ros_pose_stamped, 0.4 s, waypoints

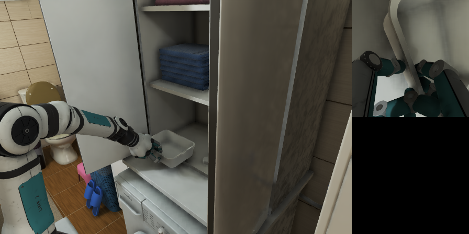R 558 185 62, 64 -1 -76, 23 -95 20, 30, tips 0 -25 144, 14 -5 145, 8 13 145, -17 22 146, 20 7 93. Camera 49 -522 660, 60 67 -44, 72 -69 -5
pose: {position: {x: 0.5579, y: 0.1852, z: 0.0619}, orientation: {x: 0.928, y: 0.142, z: 0.339, w: 0.056}}
gripper: {position: 0.0296}
thumb: {thumb_x: 0.0000, thumb_y: -0.0250, thumb_z: 0.1438}
index: {index_x: 0.0141, index_y: -0.0050, index_z: 0.1452}
middle: {middle_x: 0.0085, middle_y: 0.0126, middle_z: 0.1450}
ring: {ring_x: -0.0173, ring_y: 0.0224, ring_z: 0.1457}
little: {little_x: 0.0199, little_y: 0.0067, little_z: 0.0932}

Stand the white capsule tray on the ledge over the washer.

pose: {position: {x: 0.4989, y: 0.1770, z: 0.0521}, orientation: {x: 0.930, y: 0.150, z: 0.332, w: 0.050}}
gripper: {position: 0.0147}
thumb: {thumb_x: 0.0000, thumb_y: -0.0240, thumb_z: 0.1438}
index: {index_x: 0.0096, index_y: -0.0040, index_z: 0.1428}
middle: {middle_x: 0.0059, middle_y: 0.0094, middle_z: 0.1429}
ring: {ring_x: -0.0137, ring_y: 0.0228, ring_z: 0.1454}
little: {little_x: 0.0198, little_y: 0.0067, little_z: 0.0932}
